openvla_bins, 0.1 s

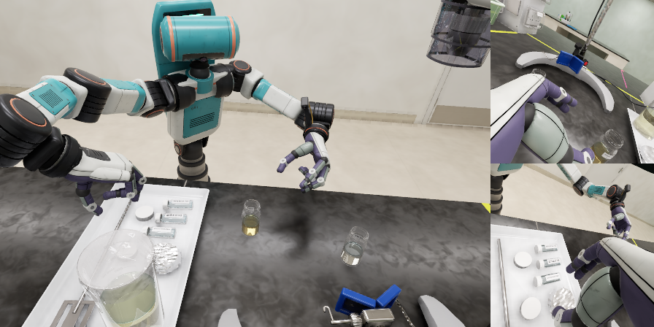R -242 70 571, -4 81 58, 75 -36 56, 50, tips 15 15 122, 24 80 123, 6 80 123, -8 31 78, -18 32 70. L 114 31 719, -75 63 -20, -58 -49 65, 64, tips 15 -8 122, 24 -87 123, 6 -87 123, -9 -31 79, -18 -32 70. Camera 557, 4 -81 -58

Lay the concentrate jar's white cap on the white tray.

128 128 128 128 128 128 140 128 128 128 128 128 128 128 128 128 128 128 128 128 128 128 128 128 128 128 128 128 176 128 128 128 128 128 128 128 128 128 128 128 128 128 128 128
